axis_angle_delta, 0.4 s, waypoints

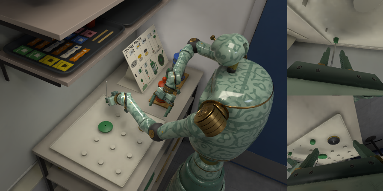R 360 -11 113, 17 47 -87, -95 33 -1, 110. L 678 12 69, 75 -34 -57, 42 91 0, 31. Base. Camera 5 1010 1165, 30 -68 -66, -89 -46 6

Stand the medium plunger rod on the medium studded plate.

right position: 0.0 0.0 0.0
left position: 3.5 -1.8 -0.5
base: 0.0 0.0 0.0
